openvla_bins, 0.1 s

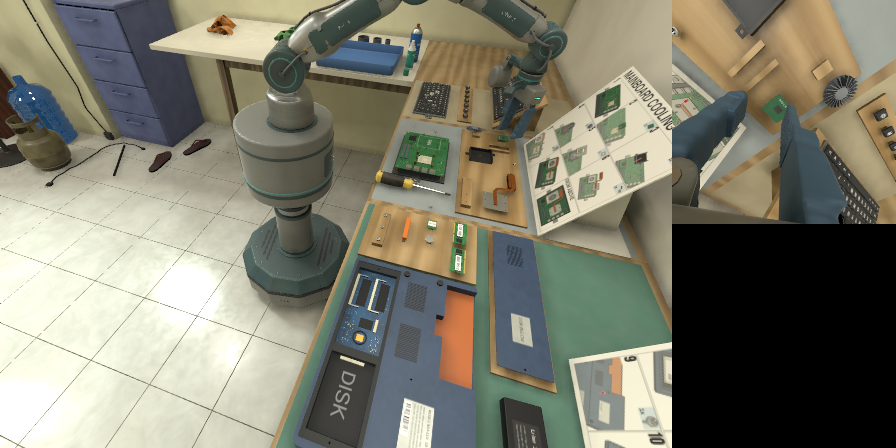R 539 -310 993, -2 65 76, -28 -73 62, 46. Base. Camera 1360, 2 -70 -72

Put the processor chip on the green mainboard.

130 128 131 134 149 151 129 128 128 128
